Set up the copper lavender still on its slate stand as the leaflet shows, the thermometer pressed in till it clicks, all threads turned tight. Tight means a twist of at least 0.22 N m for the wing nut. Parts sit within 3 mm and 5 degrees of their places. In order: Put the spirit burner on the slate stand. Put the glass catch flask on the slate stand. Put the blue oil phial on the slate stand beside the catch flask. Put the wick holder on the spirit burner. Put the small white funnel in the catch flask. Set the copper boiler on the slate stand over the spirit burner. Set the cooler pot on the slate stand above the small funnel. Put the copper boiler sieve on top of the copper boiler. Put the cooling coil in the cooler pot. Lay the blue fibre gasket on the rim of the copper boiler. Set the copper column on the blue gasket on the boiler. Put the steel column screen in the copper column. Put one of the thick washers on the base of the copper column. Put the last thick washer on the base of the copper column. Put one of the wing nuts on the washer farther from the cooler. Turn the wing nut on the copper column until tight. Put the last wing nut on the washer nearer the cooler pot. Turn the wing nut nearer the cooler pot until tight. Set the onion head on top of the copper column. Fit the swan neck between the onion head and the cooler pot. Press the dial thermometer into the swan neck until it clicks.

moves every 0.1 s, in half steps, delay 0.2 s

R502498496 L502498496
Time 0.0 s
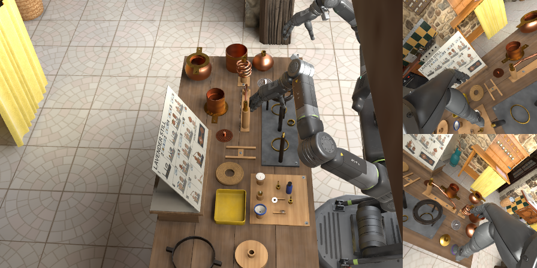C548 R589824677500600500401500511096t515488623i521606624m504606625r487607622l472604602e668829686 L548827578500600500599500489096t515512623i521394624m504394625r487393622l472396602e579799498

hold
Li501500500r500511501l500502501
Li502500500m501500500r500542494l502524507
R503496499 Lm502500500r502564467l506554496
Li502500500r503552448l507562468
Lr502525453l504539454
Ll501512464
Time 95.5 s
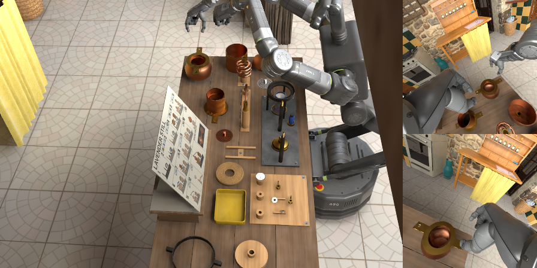C548 R475849732494596474400497509034t515513624i515581626m506543575r490540566l479539560e572826771 L508811692499597526599504489003t515467624i516440626m506457574r490460566l479461560e559806613

hold
R501500498 L501502498
R502502496e498494495 Le499496497
Re502486492 Le501488494
Re505480491 Le505482491
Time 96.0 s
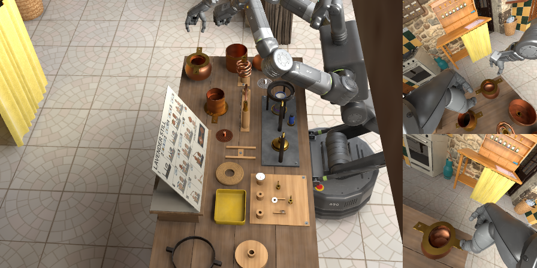C548 R475850732495596474400497509034t515513624i515581626m506543575r490540566l479539560e573825771 L508812692499597526599504489003t515467624i516440626m506457574r490460566l479461560e559806613

Re505480491 Le505484491
Re503482490 Le504484493
R500498500e504478488 L499500497e504482493
Re506480489 L502496496e505482494
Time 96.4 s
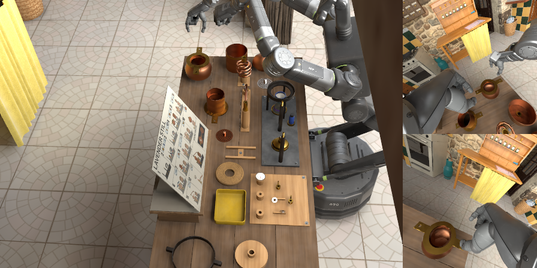C548 R475849732494596474400497509034t515513624i515581626m506543575r490540566l479539560e574820770 L508812692499597526599504489003t515467624i516440626m506457574r490460566l479461560e561801611

R504496497e503484490 L504496497e505486496
R504498497e499492493 L504498497e501494498
Le501498498
hold
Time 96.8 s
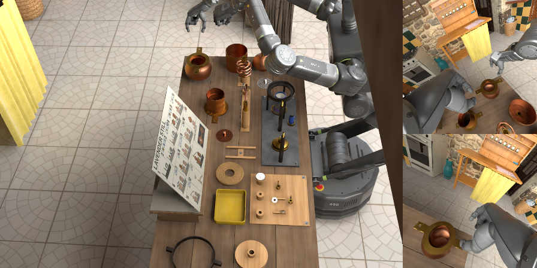C548 R475849732495596474400497509034t515513624i515581626m506543575r490540566l479539560e575817769 L508811692499597526599504489003t515467624i516440626m506457574r490460566l479461560e562798609

hold
hold
hold
L494504495t500506500i499494500
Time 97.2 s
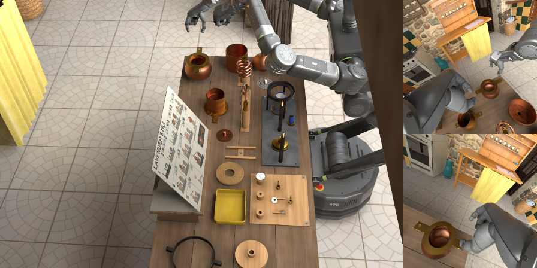C548 R475850732495596474400497509034t515513624i515581626m506543575r490540566l479539560e575817769 L508812692499597526599504489003t515467624i516440626m506457574r490460566l479461560e562798609

L482518491t500511500i499489500
L465540484t500516500i500484500
L453560482t500516500i500484500
L442580485
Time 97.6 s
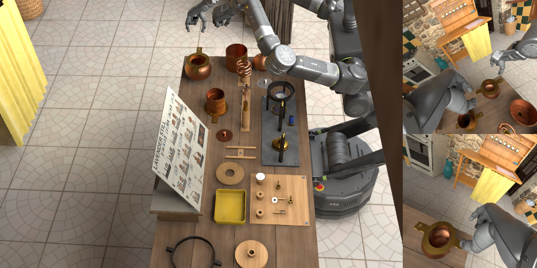C548 R475849732494596474400497509034t515513624i515581626m506543575r490540566l479539560e576816769 L504816690499597526599504489018t515476624i515430626m506457574r490460566l479461560e560801608

R504498497 L439590491
R505506498 L442598499e484552510
R510518503 L448600504e485552515
R515536506 L450602510e488552523
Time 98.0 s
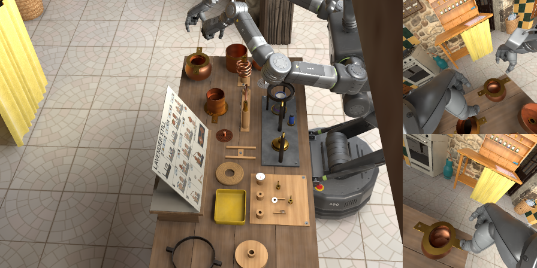C548 R475849732494596474400497509034t515513624i515581626m506543575r490540566l479539560e576817769 L493832688500597526599503489034t515487624i515419625m506457574r490460566l479461560e557811608

R521554507 L452604513
R522570505500502500500 L458600516
R518574505 L459600517502498501500
R506560501 L465584515
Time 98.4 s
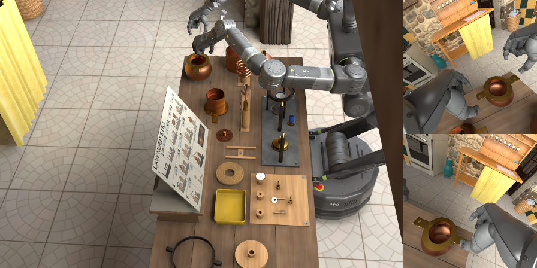C548 R478861733494597475401497510034t515513624i515581626m506543575r490540566l479539560e578822775 L481857691500597526599503489034t515488624i515419625m506457574r490460566l479461560e555823614

R499548497 L473568513
R497530494 L485544508
R497518494 L493526505
R497506496 L499510502
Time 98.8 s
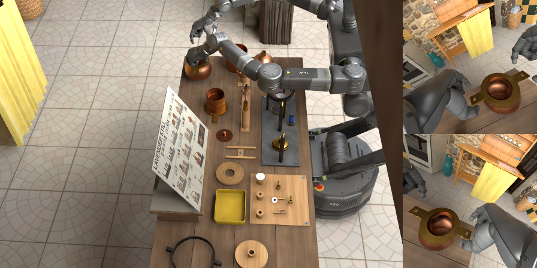C548 R478872734494596474401497510034t515513624i515581626m506543575r490540566l479539560e579827776 L474872695500597526599503490034t515488624i515419625m506457574r490460566l479461560e554831621

L501500498
hold
hold
hold
